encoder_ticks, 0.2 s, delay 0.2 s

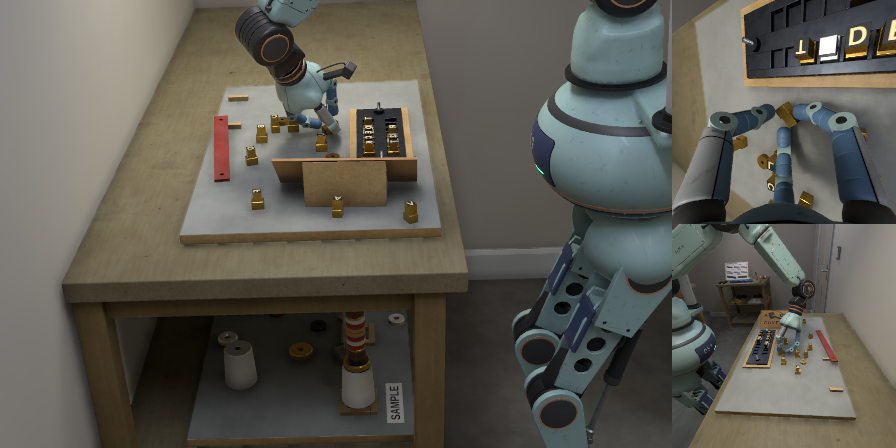R joints -7 49 89 -30 68 -29, 466 -57 45, -34 -50 -79, 45 65 -61, 25, tips 0 -21 147, 18 10 146, -18 10 146. Torso joints 316. Base. Camera 390 1538 722, 4 -87 -49, -100 -2 -4
1968,2608,3057,1704,2818,1717,25,0,-21,147,18,10,146,-18,10,146,316,0,0,2048

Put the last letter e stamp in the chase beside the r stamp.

1968,2618,3054,1702,2810,1721,25,0,-20,147,18,10,146,-18,10,146,316,0,0,2048
